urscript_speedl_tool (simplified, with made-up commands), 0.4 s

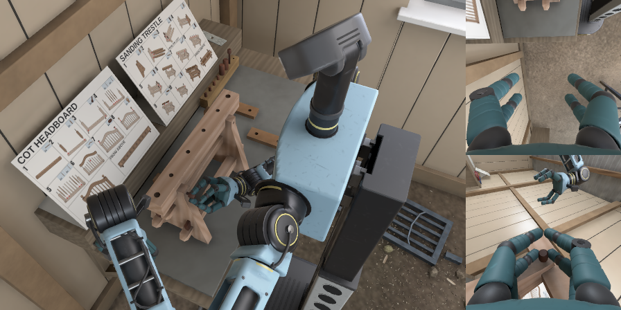R -98 939 560, -70 -46 -55, 22 -87 45, 0, tips 19 -8 131, 19 9 131, -19 13 129, -19 -14 129. L -224 807 344, -9 99 5, 89 10 -45, 72, tips 19 44 131, 19 -44 131, -19 -44 131, -19 44 131. Base. Camera 1201, 0 80 60, 100 0 0

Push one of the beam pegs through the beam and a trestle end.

right: speedl(in_tool([-0.010, -0.001, 0.002, 0.00, 0.00, 0.00]), a=5)
right: rq_move(254)
right: set_thumb([0.000, 0.000, 0.000])
right: set_index([0.000, 0.000, 0.000])
right: set_middle([0.000, 0.000, 0.000])
right: set_ring([0.000, 0.000, 0.000])
left: speedl(in_tool([0.000, 0.000, 0.000, 0.00, 0.00, 0.00]), a=5)
left: rq_move(89)
left: set_thumb([0.000, 0.000, 0.000])
left: set_index([0.000, 0.000, 0.000])
left: set_middle([0.000, 0.000, 0.000])
left: set_ring([0.000, 0.000, 0.000])
set_base([0.000, 0.000, 0.000])
